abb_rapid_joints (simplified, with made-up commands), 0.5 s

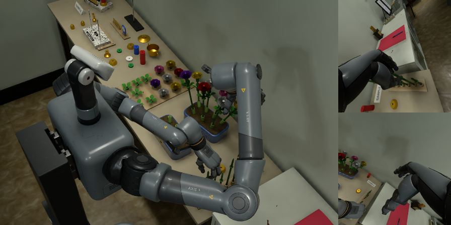R joints 68 73 -24 110 -103 100 -135, 500 -175 1366, 0 0 -100, 100 0 0, 96, tips 17 -13 122, 29 106 124, 6 107 125, -18 107 121. L joints 35 18 -65 108 32 -65 11, 422 -153 984, 3 0 -100, -34 94 -1, 22, tips 17 -27 124, 25 -66 125, 6 -66 125, -13 -40 67. Torso joints 802. Base. Camera -193 -765 2333, 37 54 -76, 83 -56 1
T_ROB_R: MoveAbsJ [67.7,73.5,-24.4,110.2,-103.2,100.3,-134.7], v10, fine, tool0;
T_ROB_R: g_MoveTo 96.0;
T_ROB_R: Set_thumb [16.8,-12.7,121.9];
T_ROB_R: Set_index [29.1,105.9,123.5];
T_ROB_R: Set_middle [5.6,107.0,124.6];
T_ROB_R: Set_ring [-18.0,106.8,121.1];
T_ROB_L: MoveAbsJ [35.3,18.5,-64.6,108.1,31.7,-64.5,10.8], v10, fine, tool0;
T_ROB_L: g_MoveTo 21.9;
T_ROB_L: Set_thumb [16.8,-27.4,123.6];
T_ROB_L: Set_index [25.3,-66.1,124.5];
T_ROB_L: Set_middle [5.6,-65.6,124.8];
T_ROB_L: Set_ring [-13.1,-40.4,66.5];
Set_torso [801.7];
Set_base [0.0,0.0,0.0];

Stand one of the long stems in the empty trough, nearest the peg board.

T_ROB_L: g_MoveTo 5.9;
T_ROB_L: Set_thumb [16.8,-35.8,123.7];
T_ROB_L: Set_index [24.9,-57.9,124.6];
T_ROB_L: Set_middle [5.6,-55.9,124.9];
T_ROB_L: Set_ring [-13.1,-40.8,66.8];
